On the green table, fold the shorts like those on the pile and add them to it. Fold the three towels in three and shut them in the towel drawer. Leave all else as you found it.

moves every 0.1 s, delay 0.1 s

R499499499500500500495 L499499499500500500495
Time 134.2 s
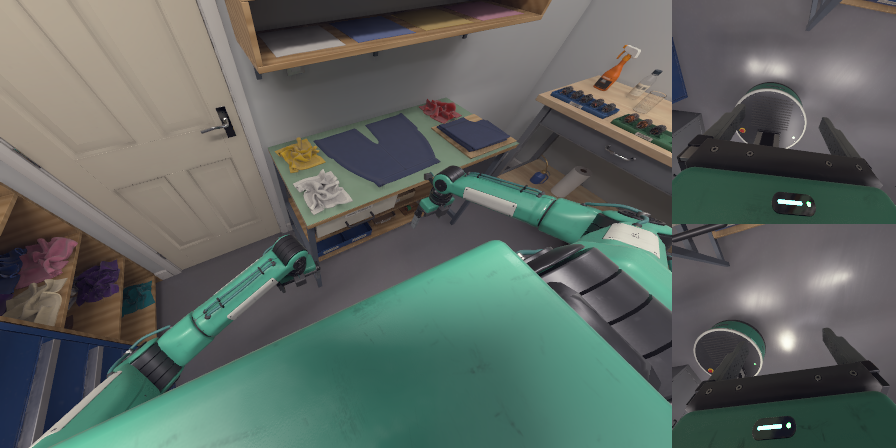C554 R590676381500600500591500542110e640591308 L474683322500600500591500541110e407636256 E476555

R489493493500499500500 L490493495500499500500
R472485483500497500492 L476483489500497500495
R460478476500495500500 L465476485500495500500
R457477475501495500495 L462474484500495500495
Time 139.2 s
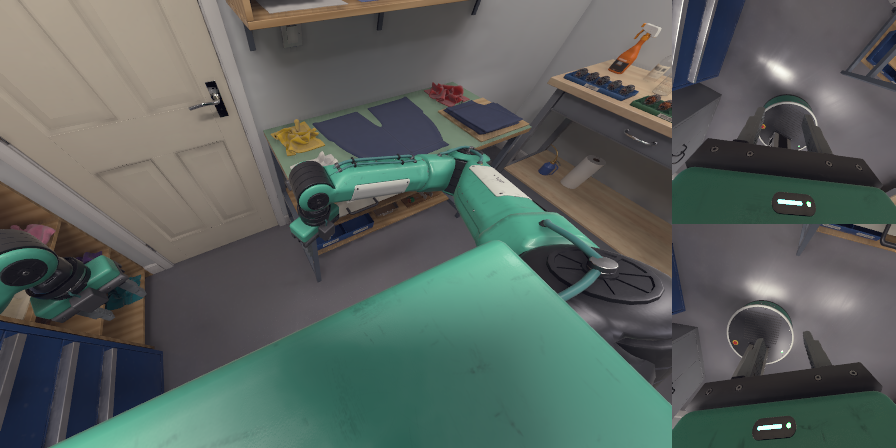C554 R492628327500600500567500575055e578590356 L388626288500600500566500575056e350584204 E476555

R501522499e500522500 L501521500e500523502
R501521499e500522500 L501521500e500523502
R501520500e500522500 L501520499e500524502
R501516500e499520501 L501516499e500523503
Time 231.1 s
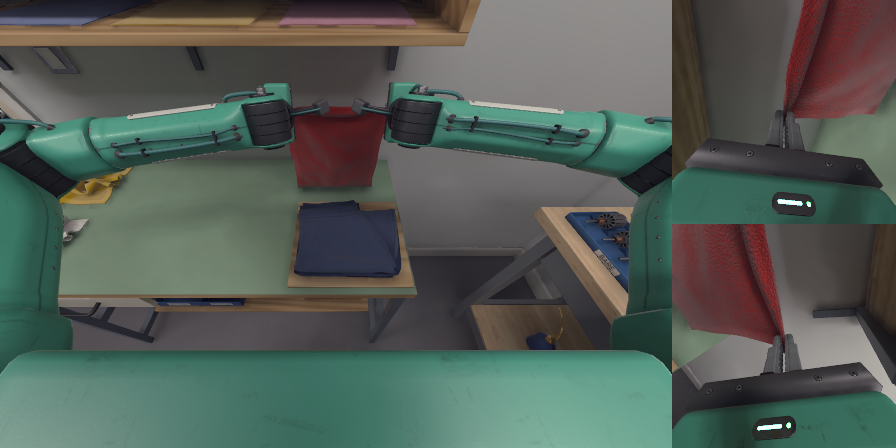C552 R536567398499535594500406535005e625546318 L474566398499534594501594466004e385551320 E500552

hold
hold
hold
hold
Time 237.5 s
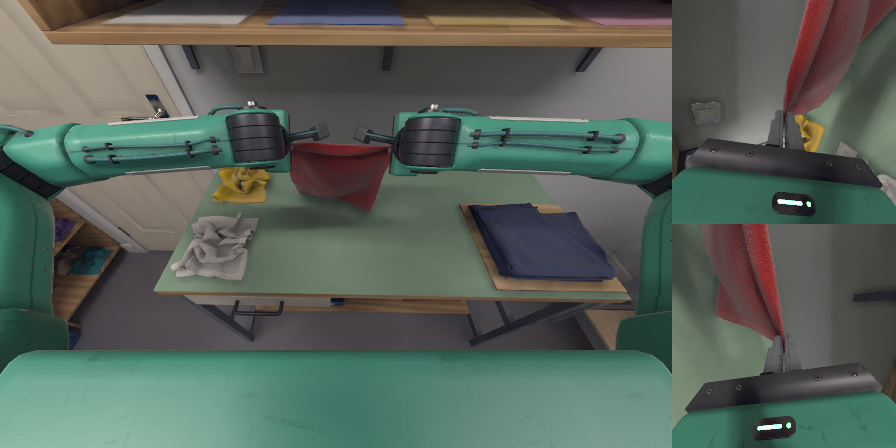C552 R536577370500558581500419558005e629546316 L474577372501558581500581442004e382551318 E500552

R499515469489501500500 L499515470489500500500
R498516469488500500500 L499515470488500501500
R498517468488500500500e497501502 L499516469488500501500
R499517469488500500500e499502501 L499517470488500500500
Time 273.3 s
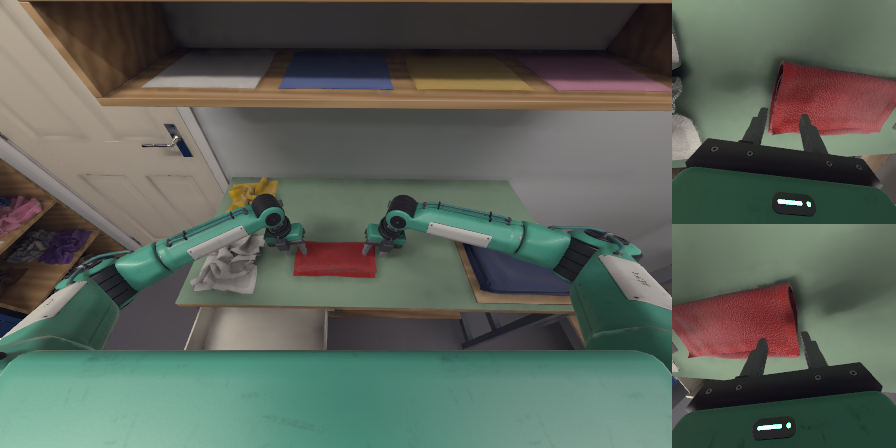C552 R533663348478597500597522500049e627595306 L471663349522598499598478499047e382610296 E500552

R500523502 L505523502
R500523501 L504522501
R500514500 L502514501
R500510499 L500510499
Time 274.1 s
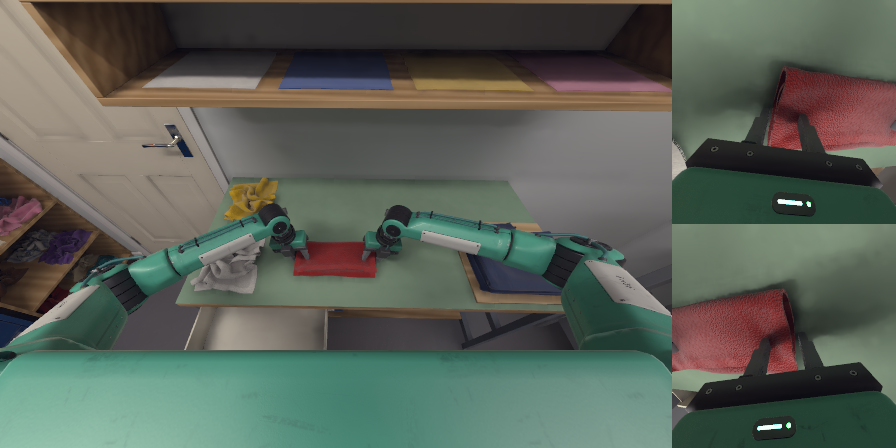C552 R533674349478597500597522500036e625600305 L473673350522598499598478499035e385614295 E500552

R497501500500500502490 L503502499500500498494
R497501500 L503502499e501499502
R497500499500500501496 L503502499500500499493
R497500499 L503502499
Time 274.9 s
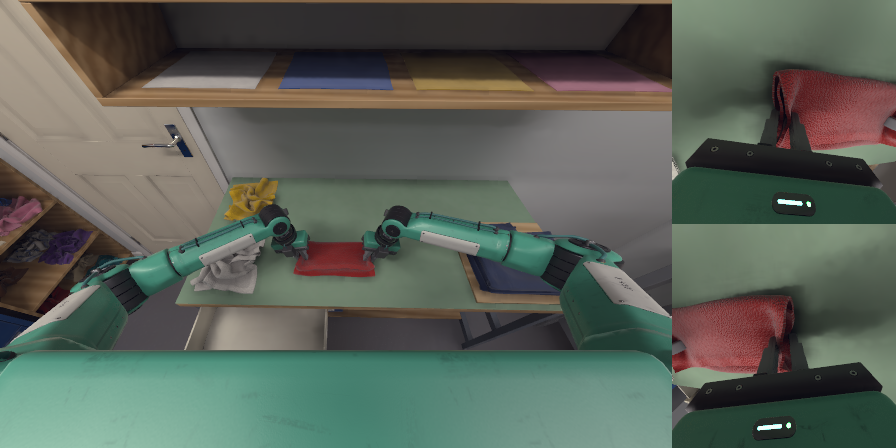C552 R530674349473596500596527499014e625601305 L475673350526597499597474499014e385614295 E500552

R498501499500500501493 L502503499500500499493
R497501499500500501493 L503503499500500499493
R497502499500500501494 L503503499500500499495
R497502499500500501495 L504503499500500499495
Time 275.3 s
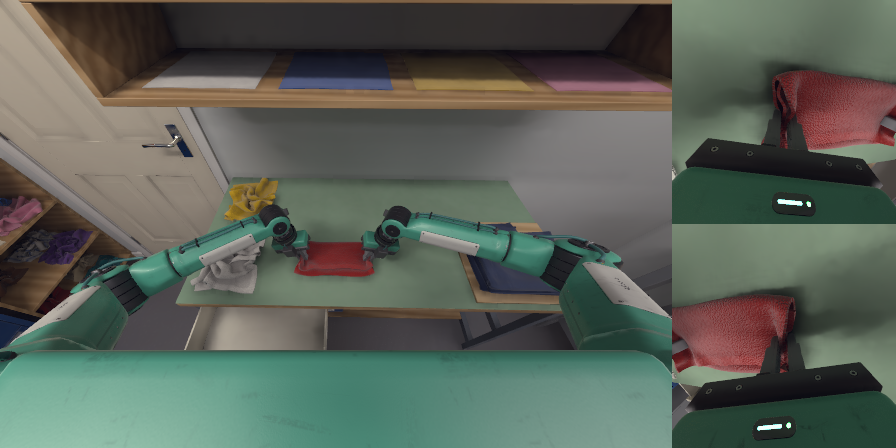C552 R530674349472596500596528499010e624601305 L475673350527596500596473499010e385615295 E500552

R497501499500500501495 L504503499500500499495
R497501499500500501500
hold
hold
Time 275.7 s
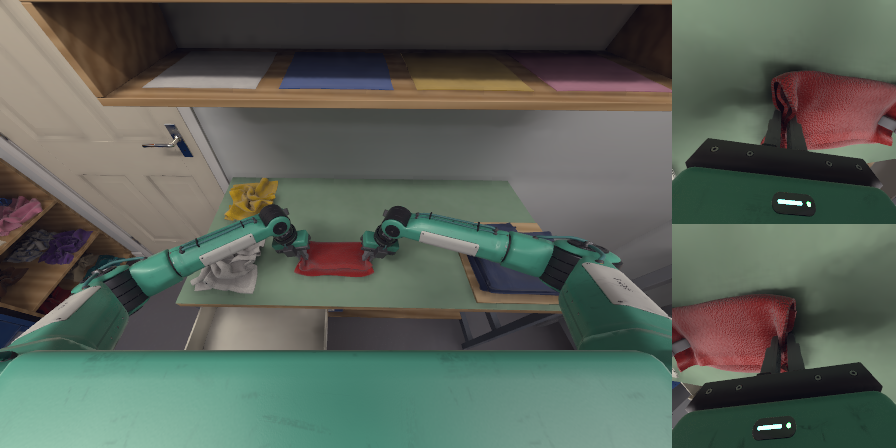C552 R529674349471596500596529499010e624602305 L476673350528596500596472499009e386615295 E500552

L503503498500500499500
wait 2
R499496499500500501500 L503498498500500498500
R499490499500500502500e503494501 L503492498
R499485498500500503500 L503487497499501497500
R500482497500500503500 L502483496500501497500
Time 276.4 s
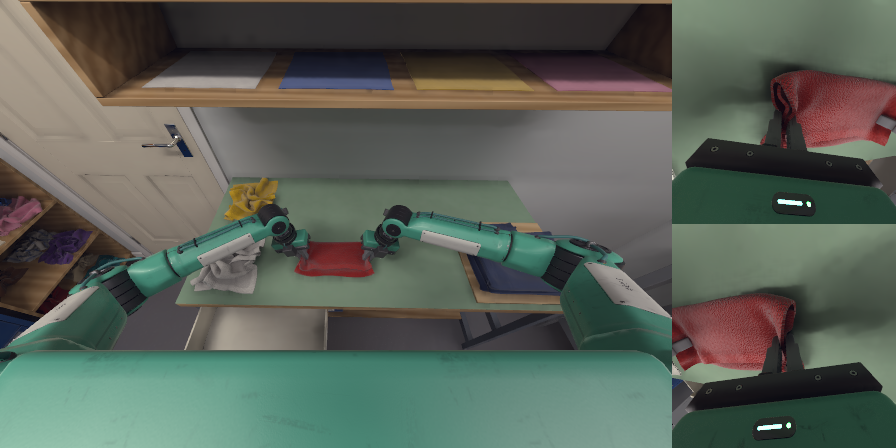C552 R529672349470595500595530500007e625601305 L476672350529596500596471499008e385615295 E500552

R500479495500500503500 L500479495500500497500
R499477493500500503500 L499477492500500496500
R499476489500500504500 L498476489500500496500
R499477487500500504500 L499477488500500496500
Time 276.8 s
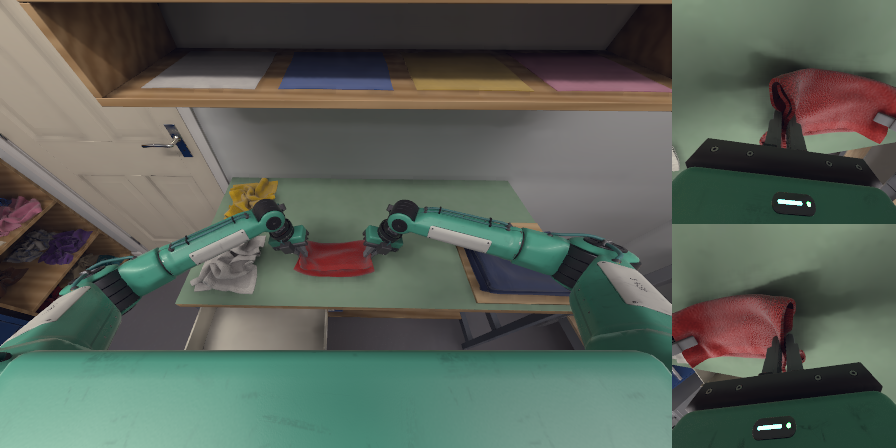C552 R529664347466594500594534500007e628598303 L476664348534594499594466499008e382613293 E500552

R500485491 L499485491
L500494496
R500499499500500500500
hold
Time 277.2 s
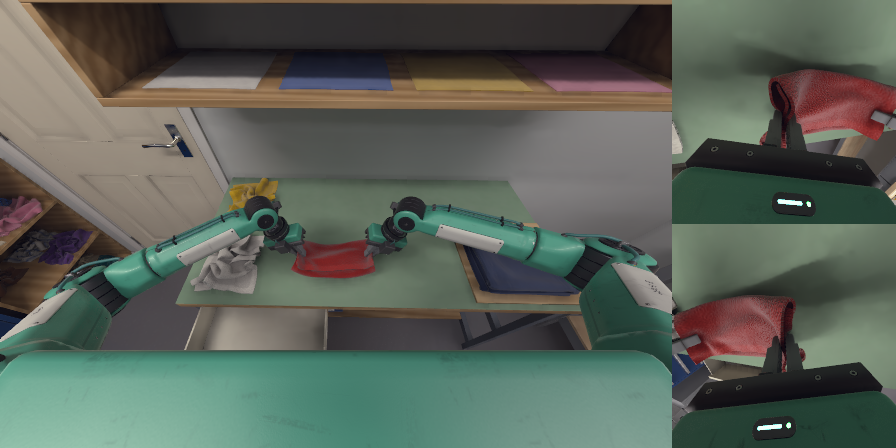C552 R528658344463593500593537500007e631596302 L476658345537593499593463499008e379611292 E500552

hold
hold
R500497484 L499497484
R500495470 L497494470
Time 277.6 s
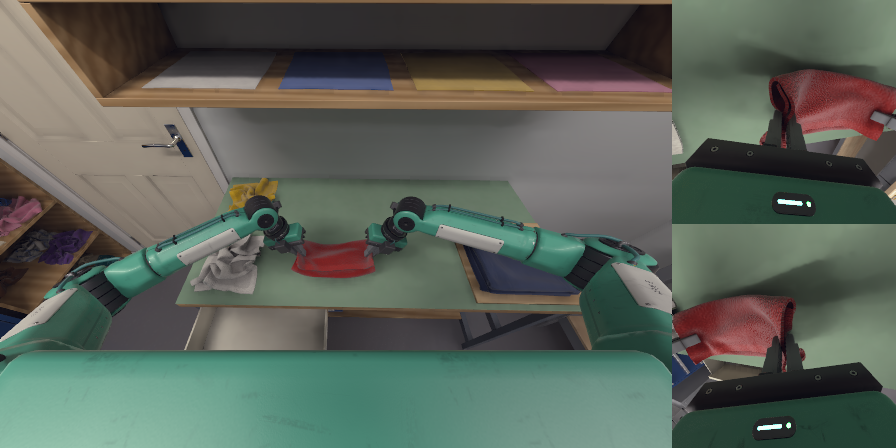C552 R529658344463593500593537500007e631596302 L476658345537593499593463499008e379611292 E500552

R500494464e510499490 L497494463500500499500
R499495464e509499491 L497495464
R499497466e508500491 L498497466
R499498467 L498498467
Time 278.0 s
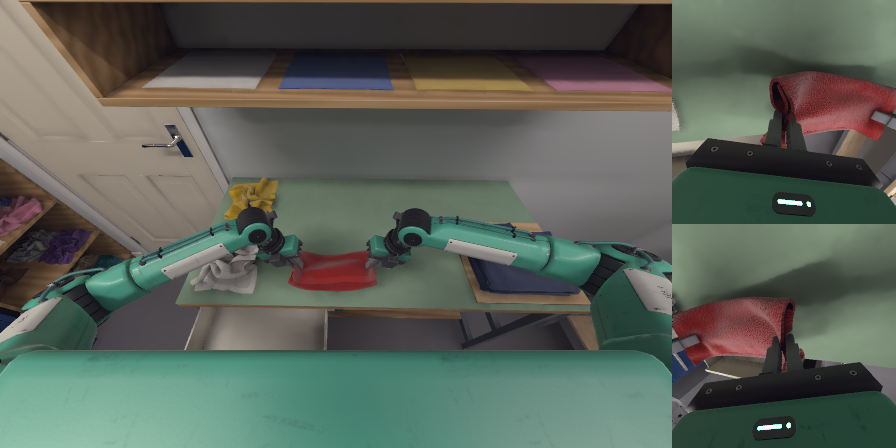C552 R529655331463593501593537500007e636595298 L475655331537593499593463499008e374611286 E500552

R500499467 L498499467
R500499467 L498499467
R499500467 L499500467e491498488
R499501468 L499501468e492498489
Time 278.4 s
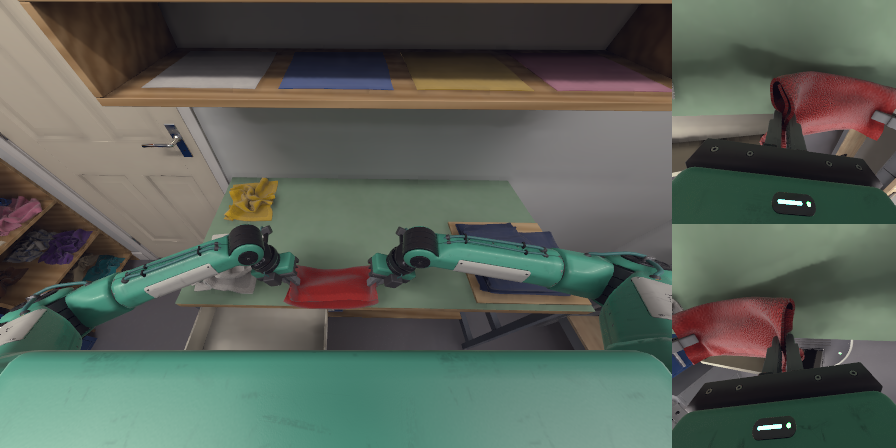C552 R528655317463593500593537500007e638597293 L474655318537593499593463499008e369610279 E500552

R499504469 L499503469e493500487
R499505470 L498505470
R499507471 L498507470
R499508470 L499508470
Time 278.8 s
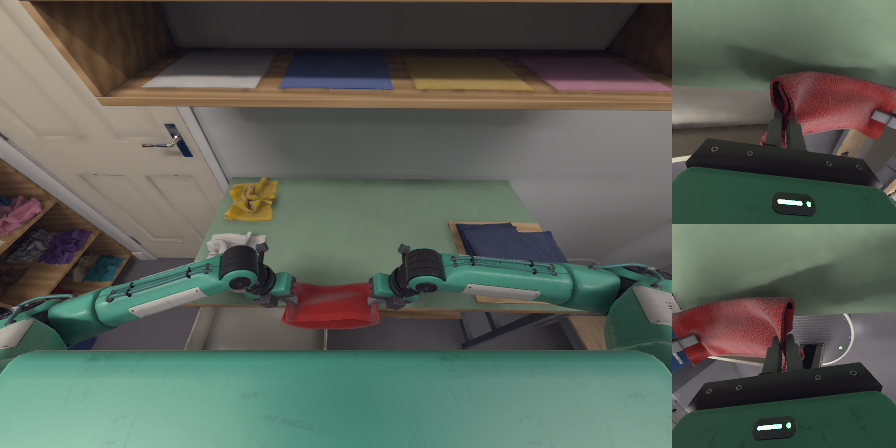C552 R528656304463593500593537500007e640599289 L474656305537593499593463499008e366610273 E500552

R499509470 L499509471
R499510473e500507491 L499510473
R499507483 L500506483
L500502494
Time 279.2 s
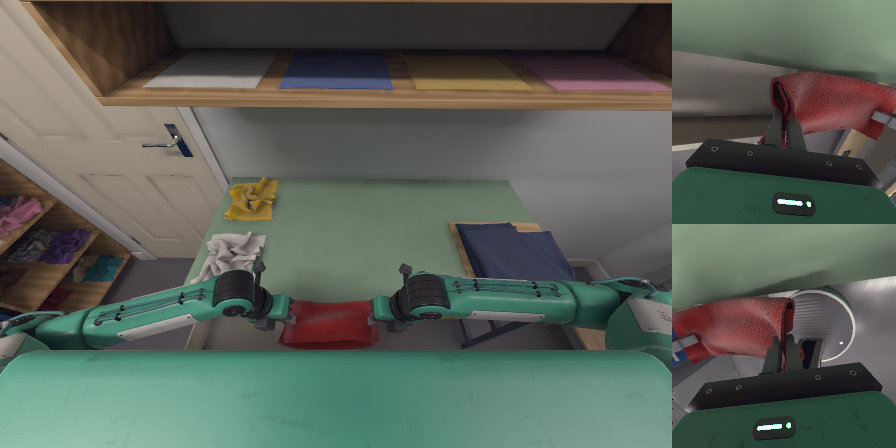C552 R528661292463593500593537500007e640604284 L473660293537593499593463499008e364611267 E500552

hold
hold
hold
hold
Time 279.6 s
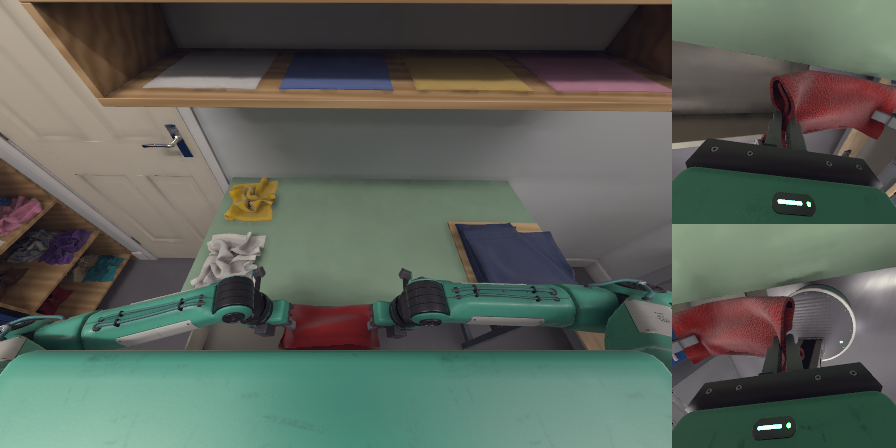C552 R527661291463593500593537500007e640604284 L473661291537593499593463499008e364611266 E500552

hold
hold
B500503500
B500513500
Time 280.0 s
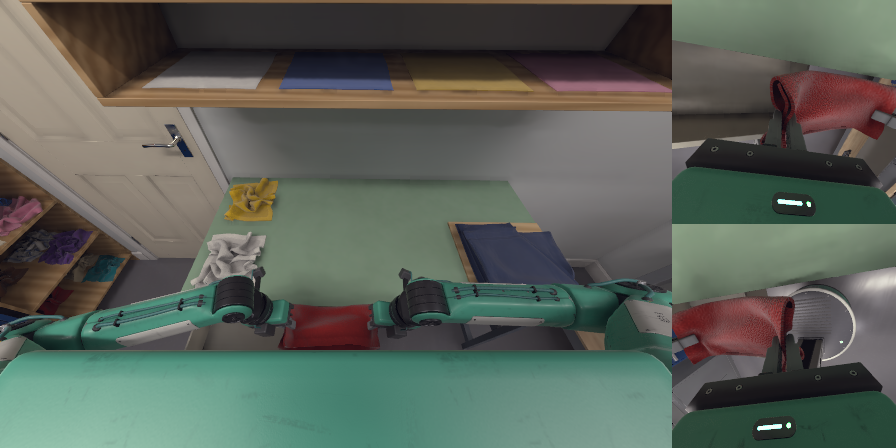C552 R527661291463593500593537500007e640604284 L473661292537593499593463499008e364611266 E500552

B500526499
B501539499
B501550499
B501558498
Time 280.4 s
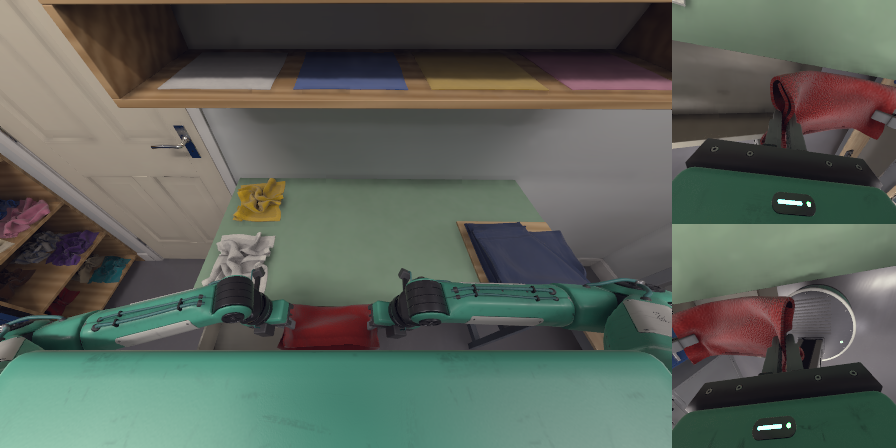C552 R526661291462593500593538500007e641604284 L472661292537593499593463499008e365611266 E500552

B501563498
B501562498
B500559499
B500554499
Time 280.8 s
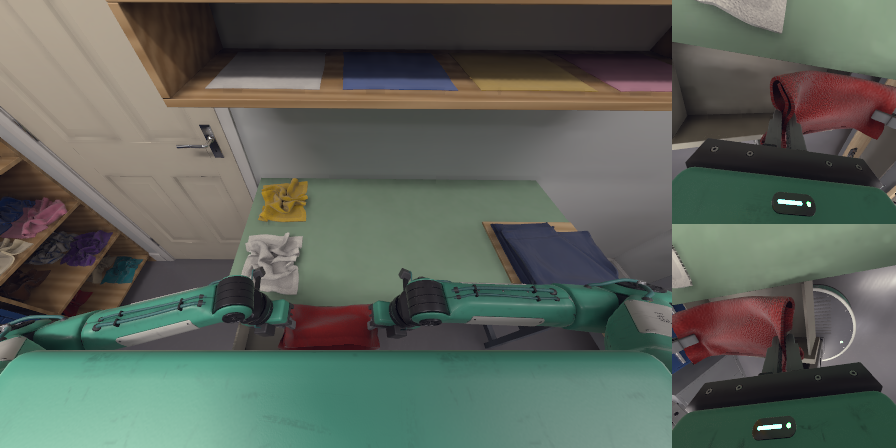C552 R528661291463593500593537500007e644604284 L474661292537593499593463499008e367611266 E500552

B500545499
B501534499
B501520499
hold
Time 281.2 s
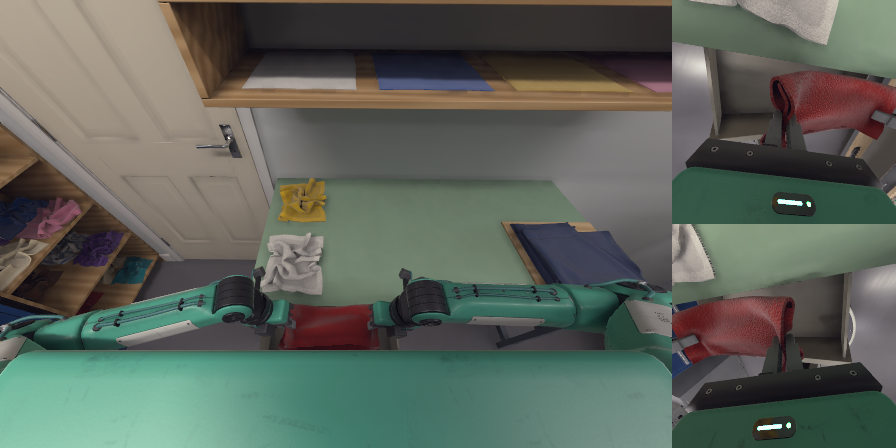C552 R528661291463593500593537500007e643604284 L474661292538593499593462499008e366611266 E500552

hold
hold
hold
hold
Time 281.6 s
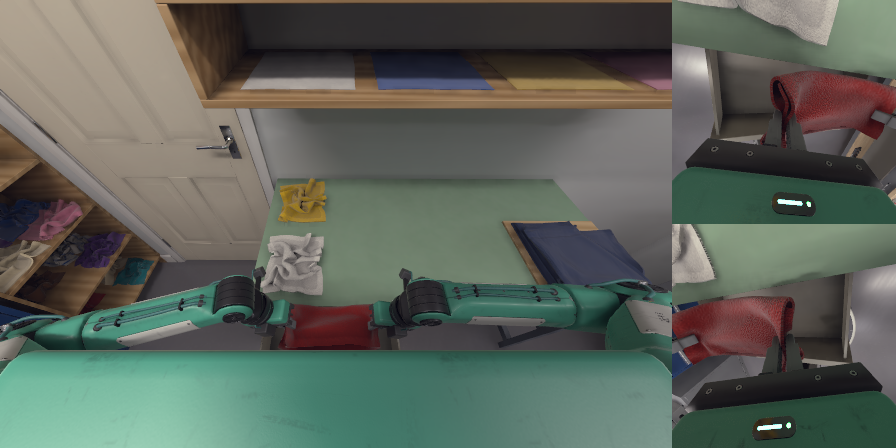C552 R527661291463593500593537500007e640604284 L473661292537593499593463499008e363612266 E500552

hold
hold
hold
R500514494500500498500 L500514494500500502500
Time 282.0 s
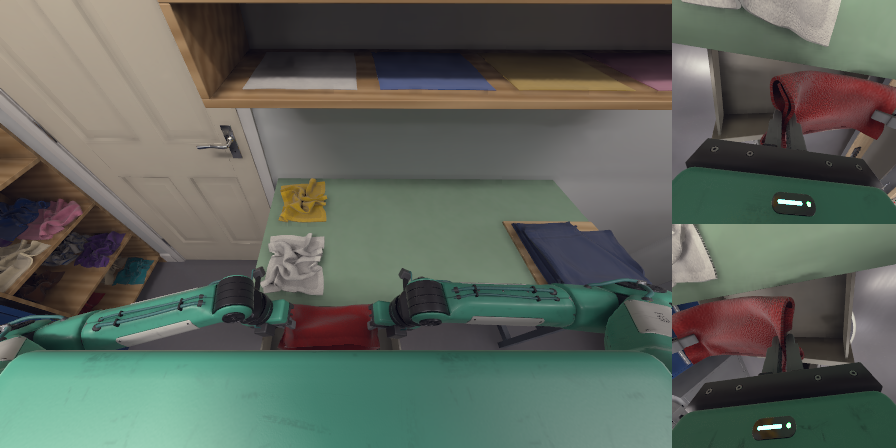C552 R527661291463593500593537500007e640604284 L473661292537593499593463499008e364611266 E500552

R499529490500500496500 L499529489500500504500
R499535489500500495500 L499534488501499505500
R500532490500500494500 L499532489501499505500
R500531493500500494500 L499531491501500505500
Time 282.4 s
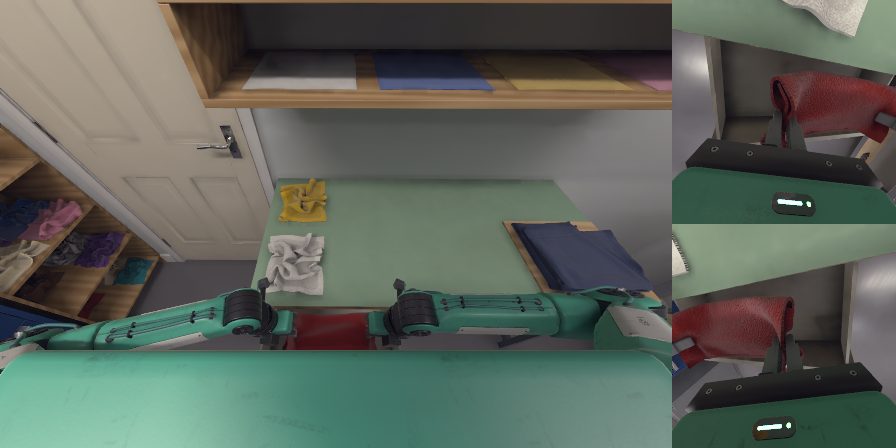C552 R527673288468595500595532500007e637609283 L473673288532595500595468500008e366615263 E500552

R500531495500500495500e488513501 L499531494500500506500
R500530497501500495500e488512502 L499530497500500506500
R500528498501500495500e488512502 L499529498500500505500
R500527498500500495500 L499527498501500505500
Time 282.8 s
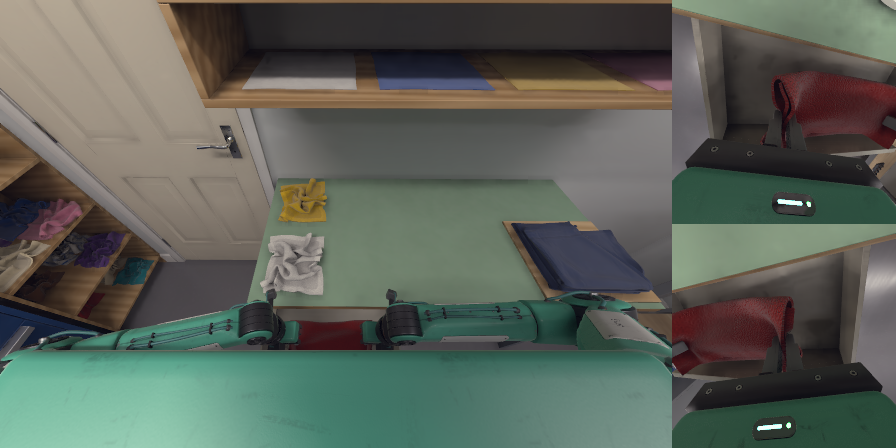C552 R527686286476597500597524500007e632616282 L473686286525597500597475499008e370621261 E500552

R500527499500500495500 L500526498501500505500
R501524499500500495500 L500524499500500505500
R501522499500500495500 L499522500500500505500e511508504
R501519500 L499519500500500504500
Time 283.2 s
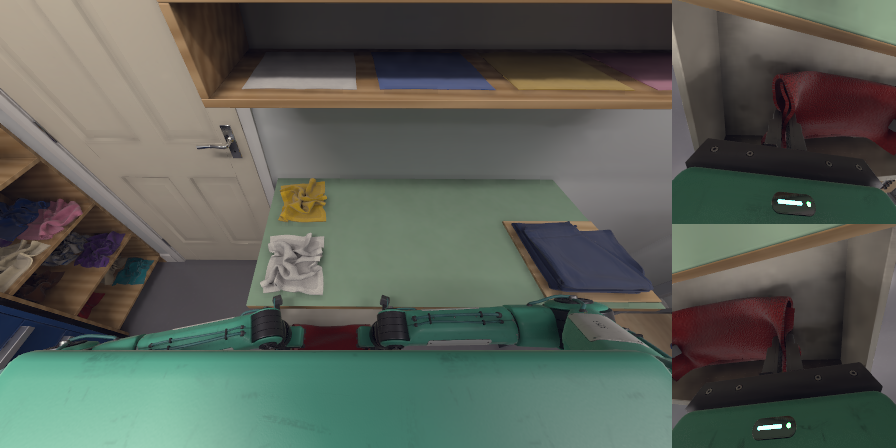C552 R527698286482598500598518500007e627621282 L473698286518598500598482500008e374626261 E500552

R501516501500500498500 L500516501500500503500
R501514502500500498500 L500514502
R501511502 L499511502
R501507502 L499506501501500501500
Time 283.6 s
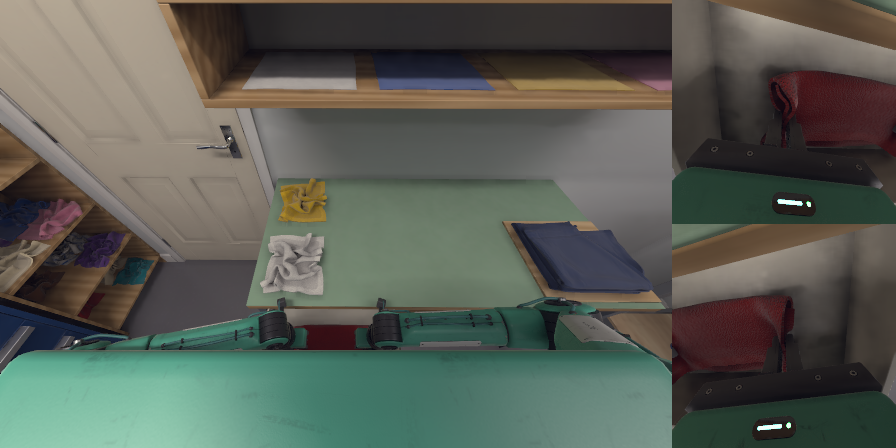C552 R527705287485599500599515500007e624623282 L473705287515599500599485500008e377628261 E500552

hold
hold
L500501500500500501500
hold
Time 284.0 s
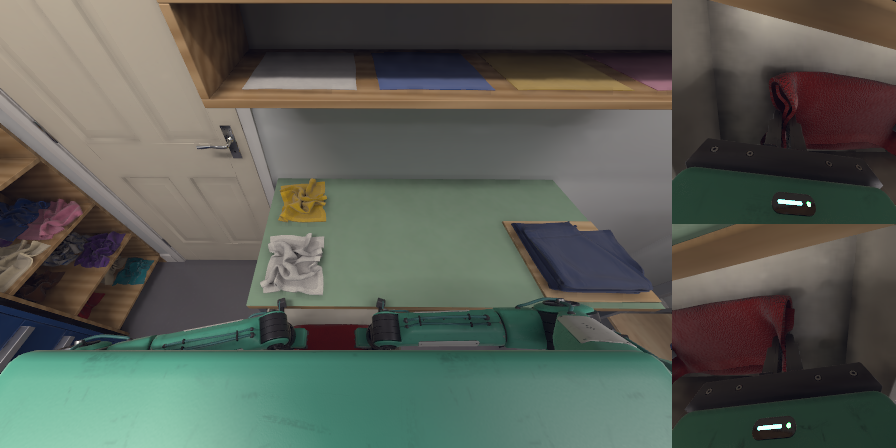C552 R527706287485599500599515500007e624624282 L473706287515599500599485500008e378629261 E500552

hold
R500499499500500498505 L499500499500500502510
R501499499500500497509 L499500499500500503508
R501499499500500497500 L499500499500500503500
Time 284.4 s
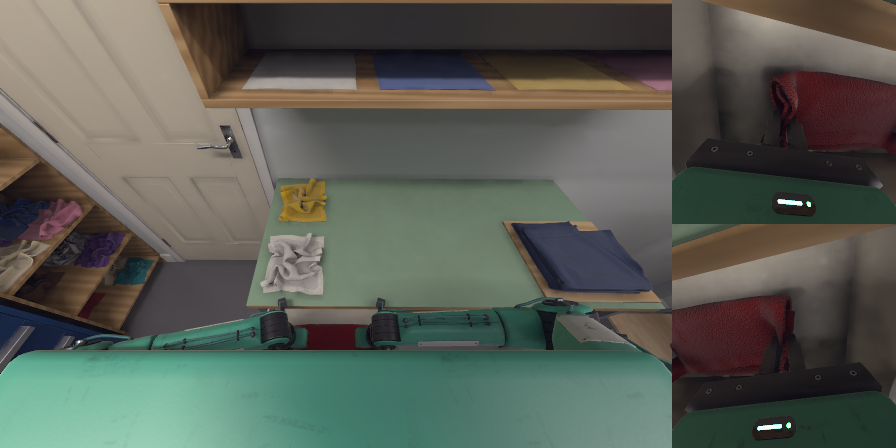C552 R527706287487599500599513500016e623624282 L472706287514599500599486500017e378629261 E500552

R500499499500500498508 L500499500500500503508
R500499499500500498500 L500499500500500503500
R502500500500500497500 L499499499500500503500
R505500500500500497500 L496499499501500503500
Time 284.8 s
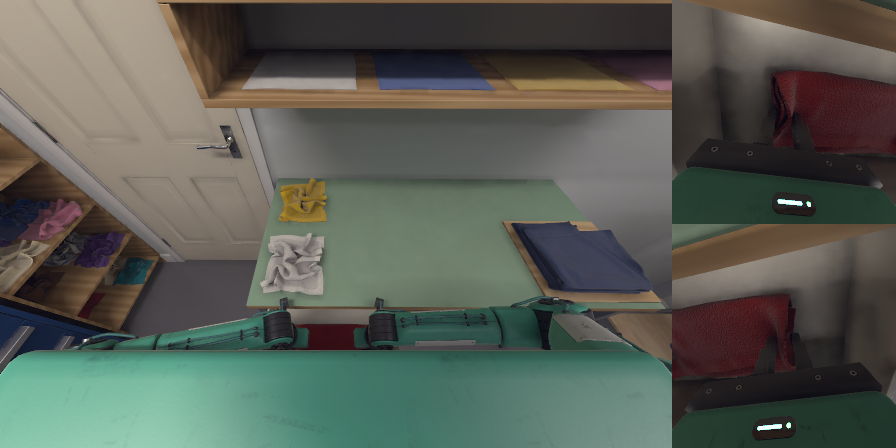C552 R527706287490600500600510500024e622625283 L472706287509600500600491500024e380630262 E500552

R508499499500500496500e500497504 L492499499501500504500
R511499499501500496500e502496503 L489500499500500504500
R513500499501500496500e504496501 L487500500500500504500
R513500499500501496500 L487499500500500504500
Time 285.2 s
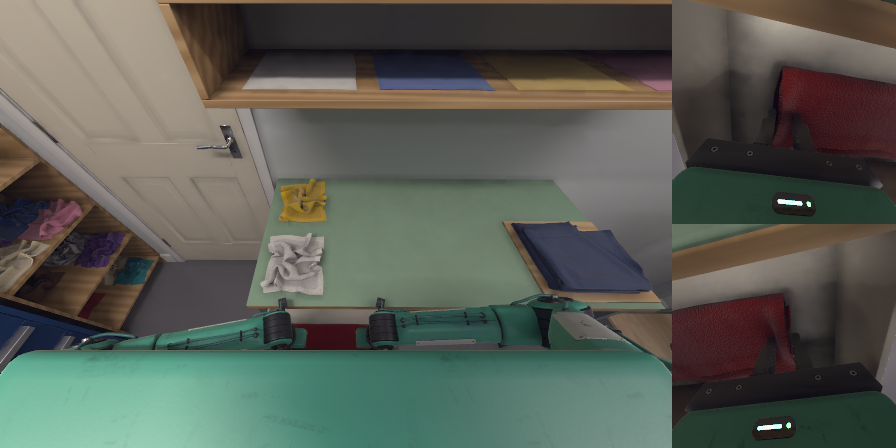C552 R531706287495600500600505500024e622624284 L469706287504600500600496500024e380630262 E500552

R510498499500500496500 L490498499500500504500
R505493499 L495494499
R501487499500500499503 L499487499500500501503
R499476500 L500476499
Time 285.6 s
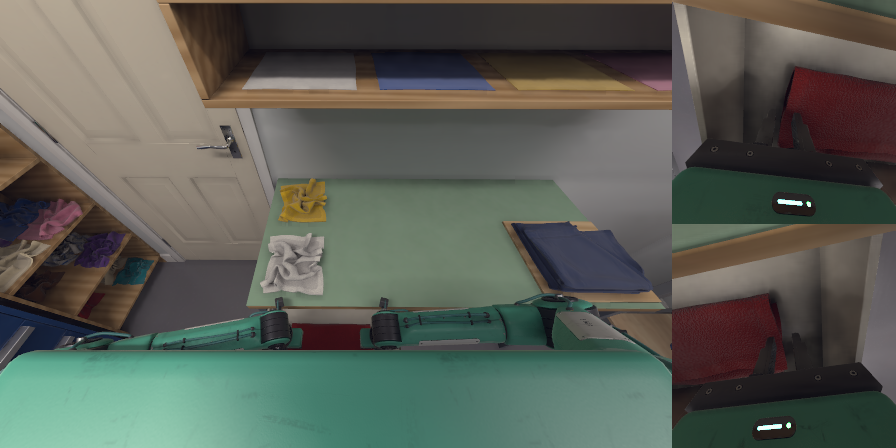C552 R535704287500600500600500500025e624623284 L465704287500600500600500500025e378628262 E500552

R500467500 L501467499e494492507
R499460499 L501460500e494491510
R499460499 L502459500e496494509
R499473499 L501473499e498497506
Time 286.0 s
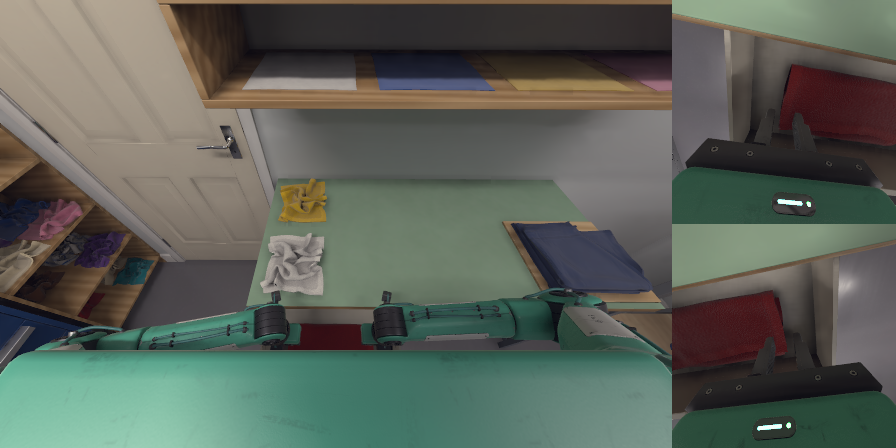C552 R534690287500600500600500500027e626620286 L465690287500600500600500500027e376626265 E500552

L500490499
R500499499
hold
L501500499
hold
